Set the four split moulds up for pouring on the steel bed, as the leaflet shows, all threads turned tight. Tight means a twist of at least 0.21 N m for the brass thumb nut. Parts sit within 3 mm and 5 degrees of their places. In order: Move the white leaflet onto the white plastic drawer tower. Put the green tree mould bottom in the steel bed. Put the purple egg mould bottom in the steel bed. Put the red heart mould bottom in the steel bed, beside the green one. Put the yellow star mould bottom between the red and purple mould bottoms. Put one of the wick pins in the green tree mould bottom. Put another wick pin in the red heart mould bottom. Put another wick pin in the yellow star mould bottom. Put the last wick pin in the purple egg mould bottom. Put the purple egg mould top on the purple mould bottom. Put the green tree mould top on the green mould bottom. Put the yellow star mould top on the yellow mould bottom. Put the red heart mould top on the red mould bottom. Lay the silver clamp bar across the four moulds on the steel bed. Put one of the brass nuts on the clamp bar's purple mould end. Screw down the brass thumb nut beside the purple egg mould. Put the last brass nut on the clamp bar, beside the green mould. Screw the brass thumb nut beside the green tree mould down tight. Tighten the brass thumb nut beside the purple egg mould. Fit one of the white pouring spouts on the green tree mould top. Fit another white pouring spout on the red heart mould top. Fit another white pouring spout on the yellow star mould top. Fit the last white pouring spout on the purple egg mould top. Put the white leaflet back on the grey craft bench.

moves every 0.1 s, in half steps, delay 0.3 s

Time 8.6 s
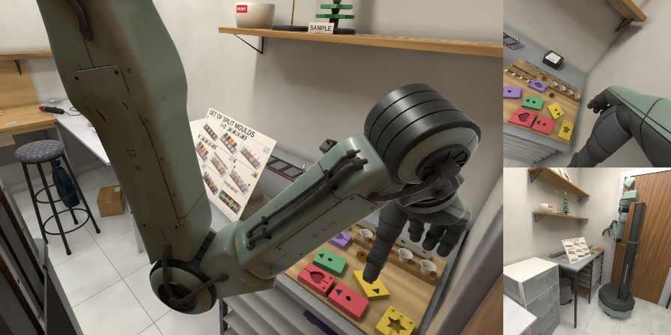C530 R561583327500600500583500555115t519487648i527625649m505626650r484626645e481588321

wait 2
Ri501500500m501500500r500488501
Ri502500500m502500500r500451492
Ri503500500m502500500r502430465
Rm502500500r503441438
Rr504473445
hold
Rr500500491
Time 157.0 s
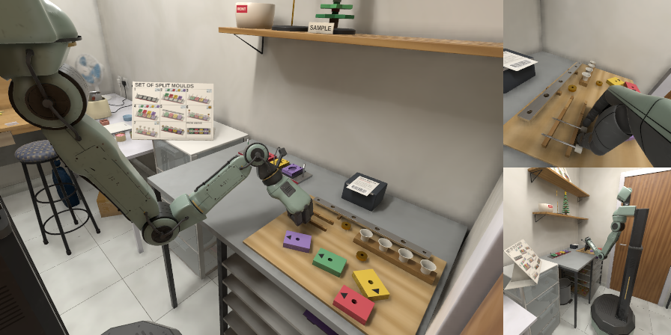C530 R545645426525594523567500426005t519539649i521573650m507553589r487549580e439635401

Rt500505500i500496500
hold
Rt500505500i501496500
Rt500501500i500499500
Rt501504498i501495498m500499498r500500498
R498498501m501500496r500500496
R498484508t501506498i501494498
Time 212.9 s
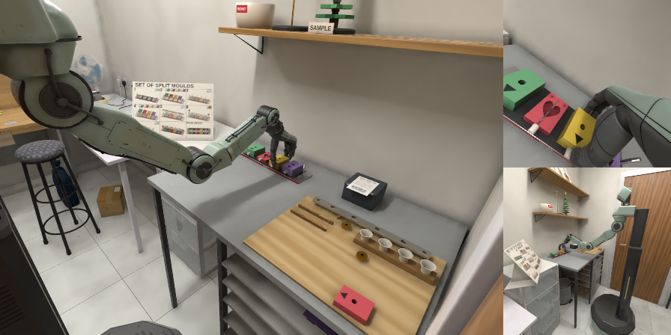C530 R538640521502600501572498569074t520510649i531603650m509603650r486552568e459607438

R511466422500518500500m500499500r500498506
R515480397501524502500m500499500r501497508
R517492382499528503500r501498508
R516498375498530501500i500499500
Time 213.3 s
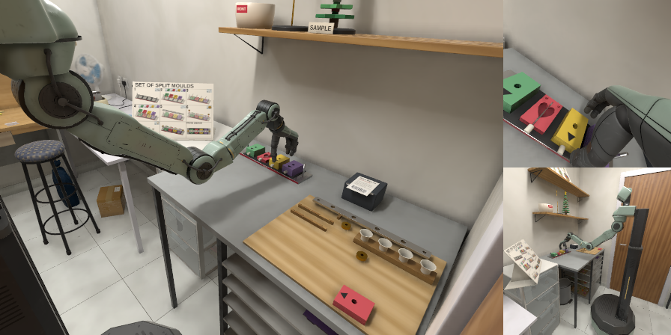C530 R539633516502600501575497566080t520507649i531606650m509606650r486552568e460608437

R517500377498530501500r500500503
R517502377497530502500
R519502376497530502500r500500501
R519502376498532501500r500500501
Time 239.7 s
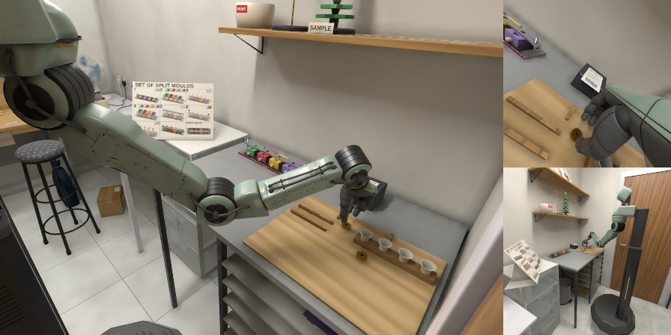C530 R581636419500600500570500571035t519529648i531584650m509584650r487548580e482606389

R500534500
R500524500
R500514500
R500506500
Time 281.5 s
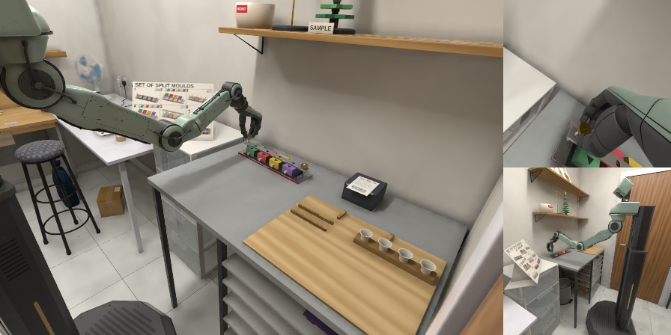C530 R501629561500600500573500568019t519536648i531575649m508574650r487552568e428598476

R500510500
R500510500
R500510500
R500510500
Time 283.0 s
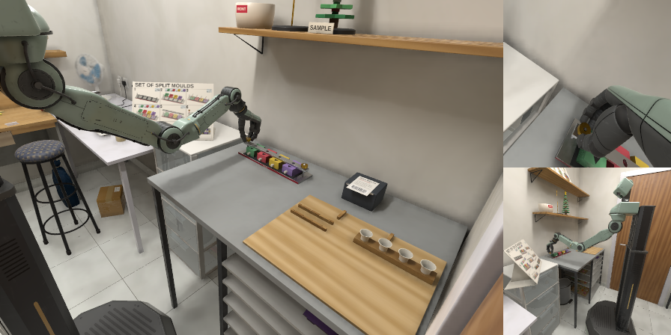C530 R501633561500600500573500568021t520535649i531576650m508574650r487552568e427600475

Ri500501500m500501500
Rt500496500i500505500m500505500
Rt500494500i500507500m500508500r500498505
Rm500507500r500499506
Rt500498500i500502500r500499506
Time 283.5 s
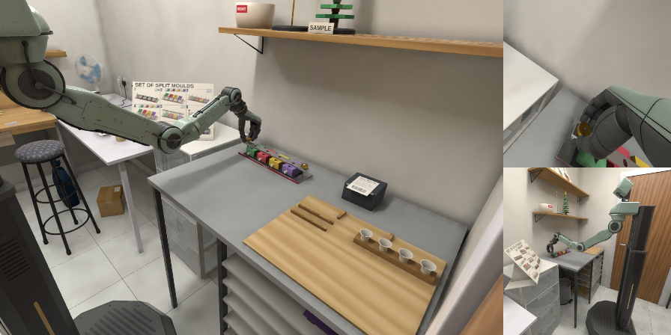C530 R501633561500600500573500568024t520533648i531577650m508575650r487552568e427600475

R498498501m500502500r500499506
Rt500501500r500498505
R503496503r500499504
R511494509r500499502
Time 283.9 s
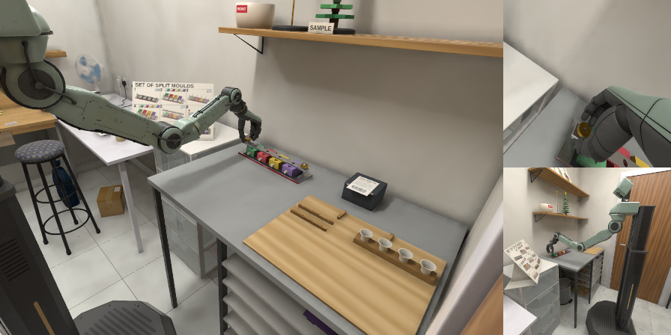C530 R501633561500600500573500568036t520528648i531584650m508583650r487550574e427600475

R513492511
hold
hold
Rt500505500
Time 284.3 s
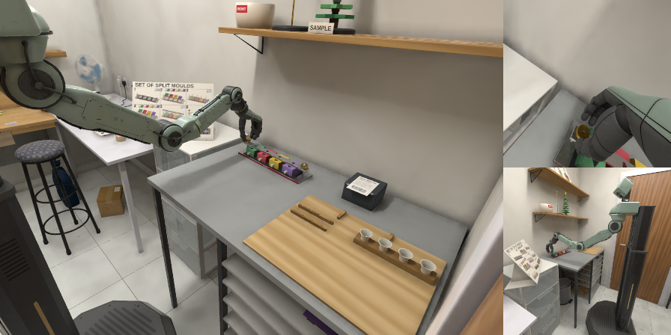C530 R502633563500600500573500568038t519526649i531583650m508584650r487548579e428598476

Rt500506500
hold
Rt500507499
Rt500507499
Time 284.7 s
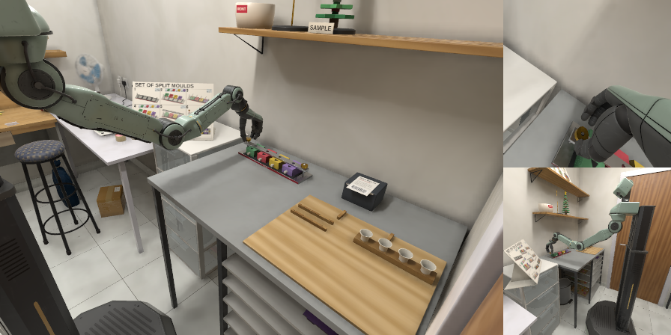C530 R502632563500600500573500568039t519525649i531583650m508584650r487548579e428597477

Rt500508499
hold
Rt500509498
hold
R500502508t501509498
R496506522t501509498
R496506532t502510498
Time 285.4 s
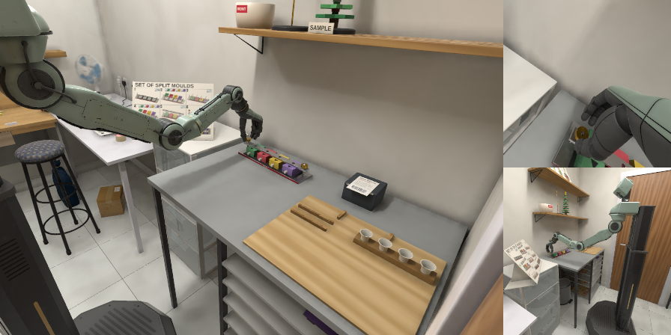C530 R502632563500600500573500568038t519526649i531583650m508584650r487548579e428597477

R506504536t502512498
R517504533t501514498
R529502521
R535500507
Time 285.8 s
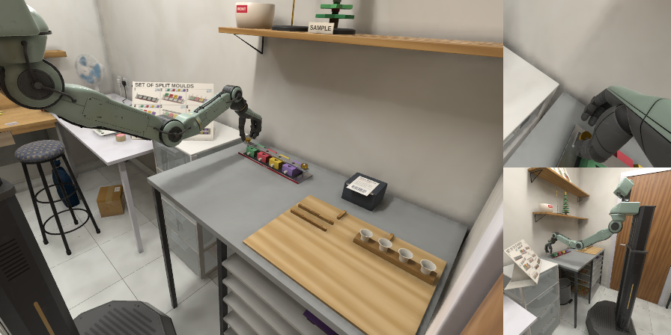C530 R501633567500600500573500568040t520524649i531583650m508584650r487548579e428595479

R535498493t498501500
R527498484t498497501
R517500477t499493501
R507502473t500492501
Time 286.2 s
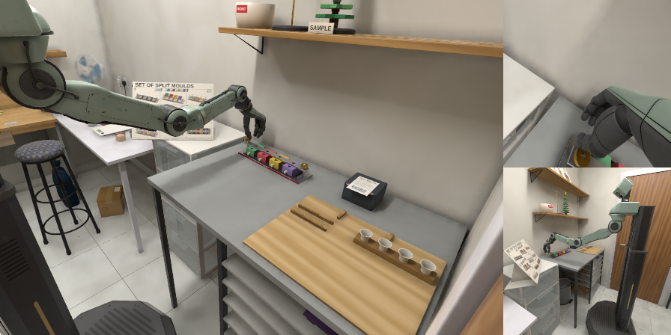C530 R507633571500600500573501568027t520538647i531583650m508584650r487548579e432586482

R496502470t500492501
R482502472t500492501
R471502479498498501500t500491502
R464502491t502490502
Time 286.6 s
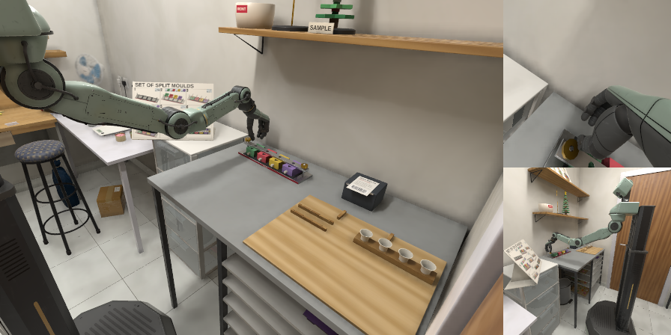C530 R511633566500600500574500568030t519535647i531583650m508584650r487548579e434587480

R464502506t503492501
R468502519t504496501
R477500529t504500500
R492500531t503502500
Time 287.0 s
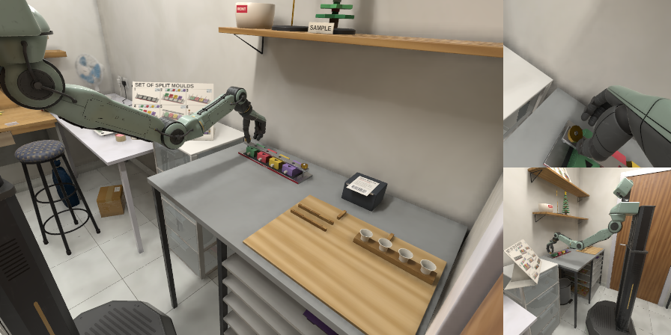C530 R505633562500600500573500568038t516526649i531583650m508584650r487548579e430596476

R506500529t502504499
R517500526t501505499
R526498520t499507499
R533498508t498509499
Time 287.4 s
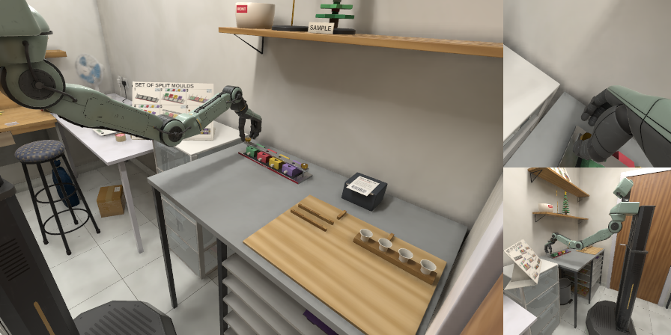C530 R501634568500600499573501569042t521522649i531583650m508584650r487548579e428595479

R536500494t496509499
R532500481t493506499
R525500468t492502500
R511504464t493498500
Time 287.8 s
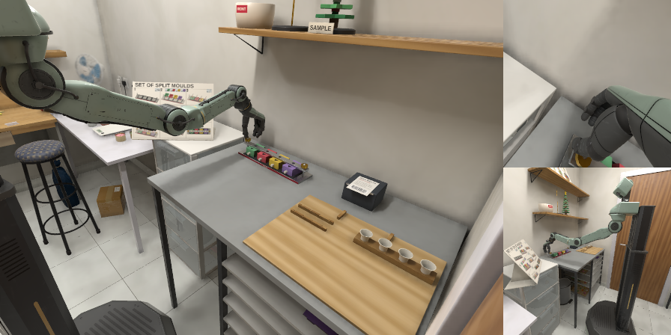C530 R506633571500600499573501568036t526528649i531583650m508584650r487548579e431586483

R495504466t495496501
R482502474t500496501
R472502483500500500500t502495501
R469500492
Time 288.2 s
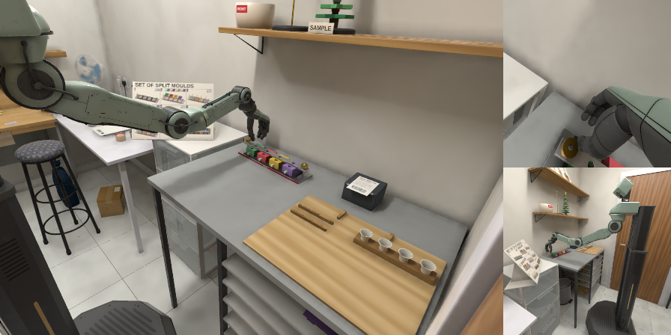C530 R511633565500600500573500568031t517534648i531583650m508584650r487548579e434587480

R466500505t504496500
R470500519t505497500
R475500530t506499500
R489500534t507502500
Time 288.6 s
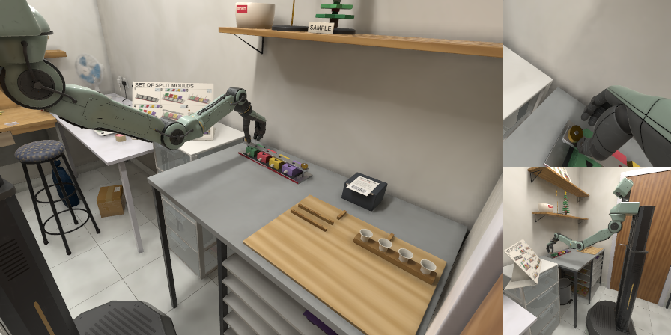C530 R505634561500600500573500568035t515529648i531583650m508584650r487548579e430596476

R504500536t506505500
R517498531t504507500
R528498519t501508499
R533500506t499506499
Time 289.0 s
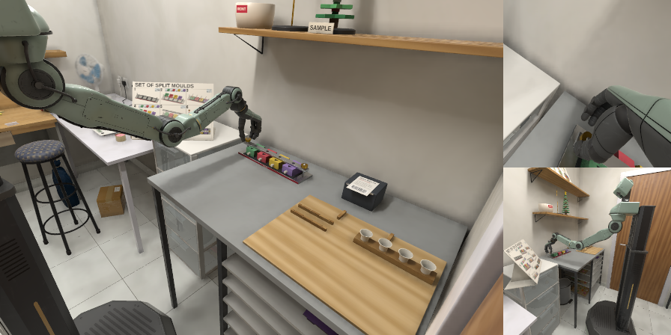C530 R501634567500600500573500568042t521522649i531583650m508584650r487548579e428595479

R533500493t497504499
R530500481t494502500
R523500471t494499500
R511502466t493496501
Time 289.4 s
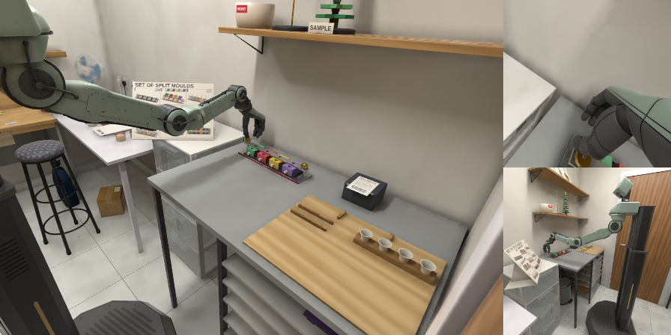C530 R506634571500600500573501568033t526531648i531583650m508584650r487548579e431586483

R497504466t494494501
R483504469t496493501
R474502480t499494501
R465502493t501494501
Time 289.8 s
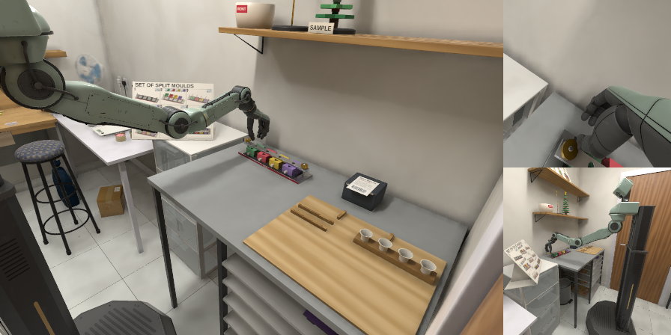C530 R511633565500600500573500568030t519534648i531583650m508584650r487548579e434587480

R466500505
R470500519t504498500
R479500529t504501500
R490500532t505503500
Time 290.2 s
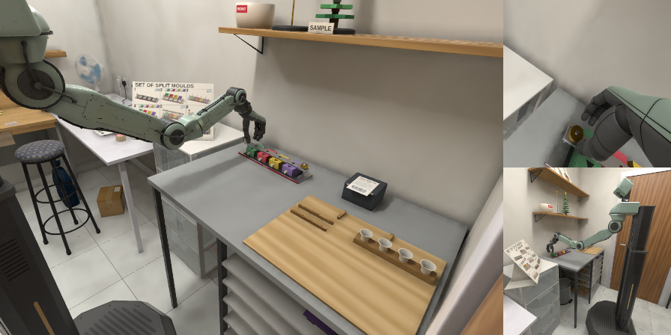C530 R505634562500600500573500568038t515526649i531583650m508584650r487548579e430596476

R503500534t505506500
R517500531t504508499
R528498519t502509499
R535498505t499509499
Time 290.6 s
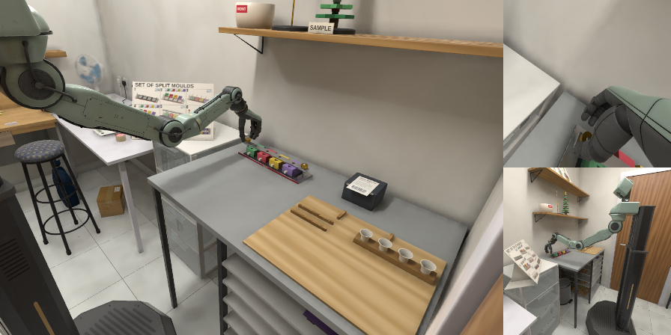C530 R501634567500600500573500568043t519522649i531583650m508584650r487548579e428595479

R537498492t497507499
R532500481t495504499
R523502471t493500499
R511502466t494497500
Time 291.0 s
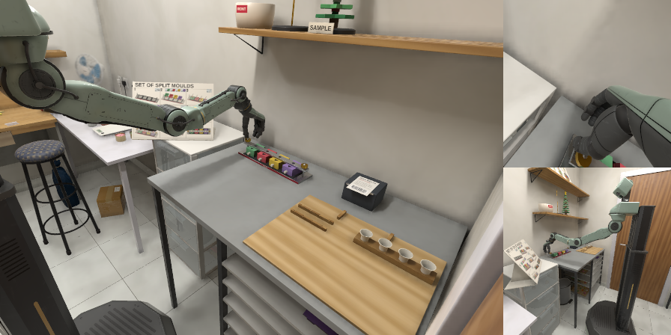C530 R506634571500600500573501568034t525530649i531583650m508584650r487548579e431586482

R497502466t495495501
R484502471t498495501
R472502481t499494501
R467500494t501495501
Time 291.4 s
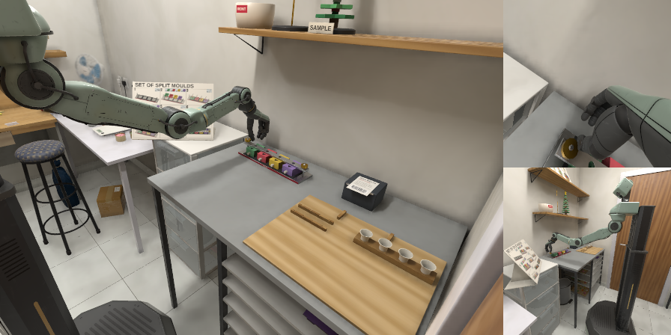C530 R511634565500600500573500568031t518534647i531583650m508584650r487548579e434587480

R467496507t502496501
R472494512t504496501
R484494511t506499500
Rt506501500
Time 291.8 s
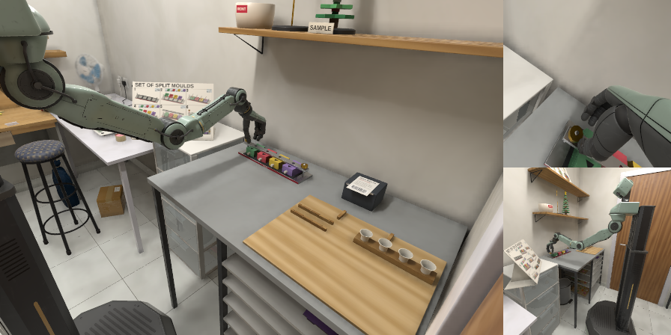C530 R505634562500600500573500568036t515529648i531583650m508584650r487548579e430596476

Rt505503500
R500500500t503504500
R502500499t502505499
Rt501506499
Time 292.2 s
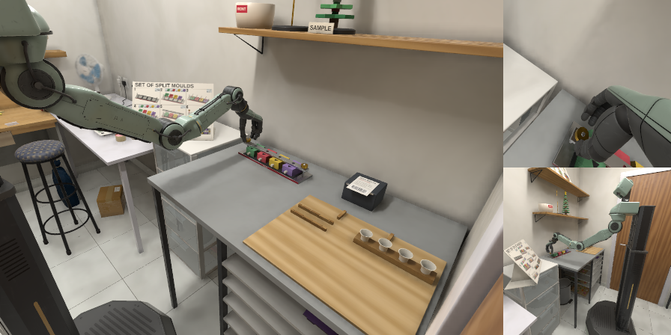C530 R502633563500600500573500568040t519524649i531583650m508584650r487548579e428597477

Rt501506499
Rt500507499
R500502506
R495504520t500508499
R496506530t500508499
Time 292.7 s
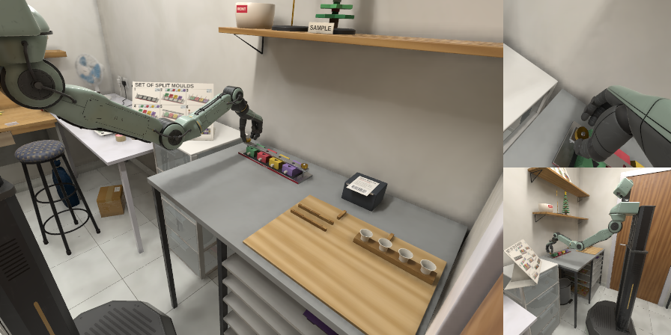C530 R502633563500600500573500568039t521525649i531583650m508584650r487548579e428597477

R504504536t501510499
R517502533t500512499
R530500521
R536500505t498508498
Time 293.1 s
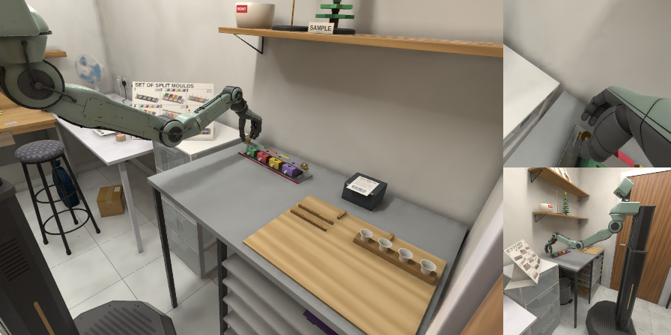C530 R501634567500600500573501568040t521524649i531583650m508584650r487548579e428595479

R537498492t496504499
R530500481t495500499
R518500474t498495501
R504502470t500493501
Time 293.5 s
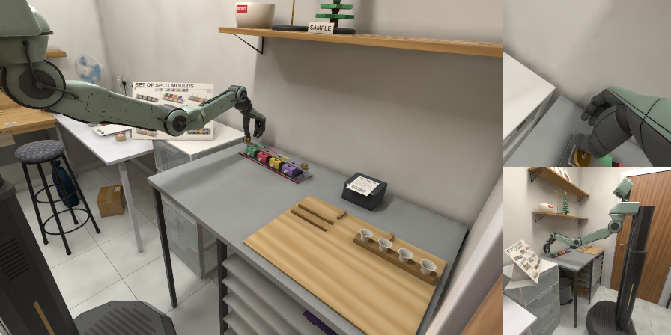C530 R507634571500600499573501568028t522536648i531583650m508584650r487548579e432586482

R490500472
R479502475t501493501
R470502481t502492501
R465502493t502491501
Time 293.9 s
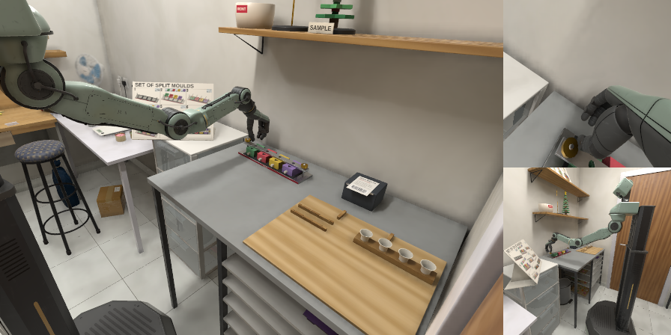C530 R511634565500600500573500568030t519535648i531583650m508584650r487548579e433588479

R463502510t504493501
R469502523t505496501
R480500532t506499501
R495500535t505503500
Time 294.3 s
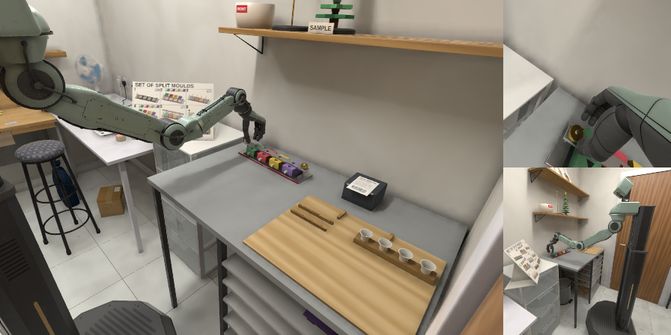C530 R505634562500600500573500568037t516527648i531583650m508584650r487548579e430597476

R509500533t502504500
R521500523t500506500
R530498513t499505500
R535498501t497506499
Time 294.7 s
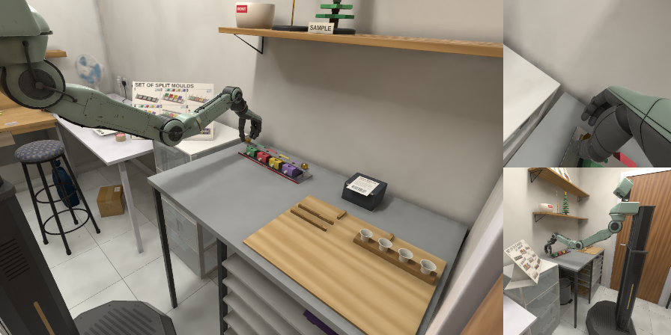C530 R501634568500600500573500568041t523523649i531583650m508584650r487548579e428594479

R536500488t495506499
R531502475t492504499
R520502466t491500499
R504502462t492497500
